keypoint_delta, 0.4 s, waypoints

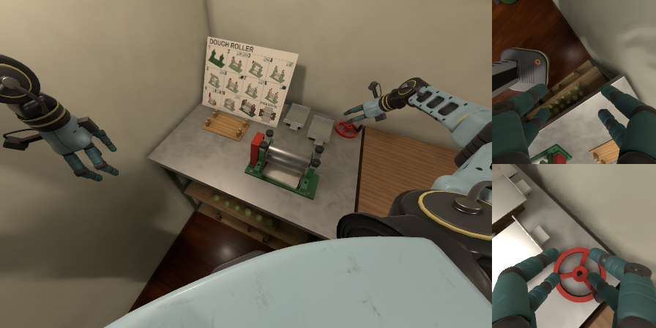R 466 479 572, -22 83 51, 93 2 38, 36, tips 19 -26 131, 19 26 131, -19 27 131, -19 -27 131. L -364 347 240, 0 100 0, -45 0 89, 65, tips 18 41 131, 19 -41 131, -19 -41 131, -19 41 131. Base. Head -20 56. Camera 562, 0 83 56, 100 0 0

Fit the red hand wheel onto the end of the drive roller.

R506548505506497507497495505i500500500m500500500r500500500 L499501499498500505502500497t500500500i500500500m500500500r500500500 B500500500 E501500
